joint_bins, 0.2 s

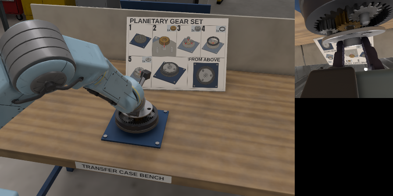R joints 81 45 45 110 59 6 67, 509 -380 95, 72 -4 -69, 6 100 0, 33. Torso joints 525. Base. Camera -240 -557 644, 81 17 -56, 20 -98 0

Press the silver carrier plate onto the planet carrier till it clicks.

133 137 137 129 130 117 125 82 128 128 128 128
